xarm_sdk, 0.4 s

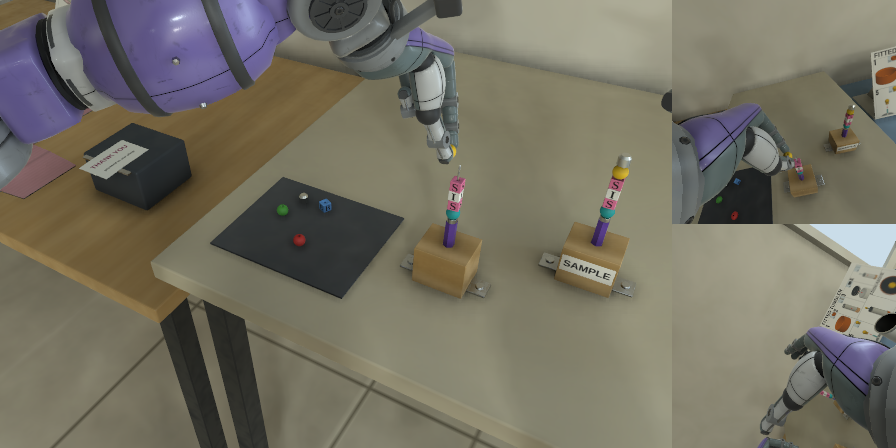R 487 -339 336, 78 61 12, 62 -78 -9, 96, tips 15 -12 123, 21 106 124, 4 106 125, -13 107 122. L 638 -148 178, -5 -34 -94, -100 5 4, 1, tips 15 -35 125, 16 -58 126, 6 -44 68, -10 -41 60. Camera 130 -214 500, 72 26 -64, 32 -95 -3
right.set_servo_cartesian([487.5, -339.2, 335.8, -38.4, -81.2, -103.2])
right.set_gripper_position(850)
right.move_thumb(15.0, -12.0, 123.1)
right.move_index(21.1, 105.7, 124.2)
right.move_middle(4.0, 106.2, 125.3)
right.move_ring(-12.5, 106.7, 121.6)
left.set_servo_cartesian([637.6, -147.9, 178.2, 177.8, -19.7, -92.1])
left.set_gripper_position(12)
left.move_thumb(15.0, -35.1, 124.9)
left.move_index(15.7, -58.4, 126.0)
left.move_middle(6.0, -44.4, 67.6)
left.move_ring(-9.8, -41.2, 59.7)

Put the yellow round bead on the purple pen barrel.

right.set_servo_cartesian([487.8, -338.7, 334.2, -39.3, -81.3, -102.3])
left.set_servo_cartesian([637.3, -149.7, 176.3, 177.8, -20.0, -92.1])
left.set_gripper_position(0)
left.move_thumb(15.9, -42.8, 123.0)
left.move_index(16.6, -52.3, 123.8)
left.move_middle(5.9, -44.3, 67.3)
left.move_ring(-9.8, -41.2, 59.6)
